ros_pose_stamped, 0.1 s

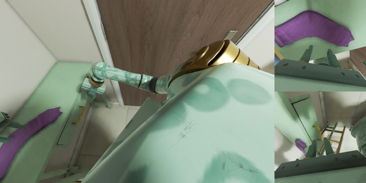R 501 -112 842, 24 56 -79, -71 -46 -54, 25. L 560 183 919, -1 -1 -100, 2 -100 1, 49. Base. Camera 111 -57 1347, 32 -44 -84, -81 -59 0
right_pose: {position: {x: 0.5011, y: -0.1119, z: 0.8416}, orientation: {x: -0.853, y: 0.409, z: 0.016, w: 0.323}}
right_gripper: {position: 0.0250}
left_pose: {position: {x: 0.5599, y: 0.1830, z: 0.9187}, orientation: {x: 1.000, y: 0.009, z: -0.004, w: 0.003}}
left_gripper: {position: 0.0486}
base: {forward: 0.0000, left: 0.0000, turn_left: 0.000}

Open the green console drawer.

right_pose: {position: {x: 0.5137, y: -0.0894, z: 0.8090}, orientation: {x: -0.853, y: 0.409, z: 0.015, w: 0.324}}
left_pose: {position: {x: 0.5910, y: 0.1904, z: 0.8940}, orientation: {x: 1.000, y: 0.022, z: -0.004, w: 0.003}}
base: {forward: 0.0000, left: 0.0001, turn_left: 0.000}
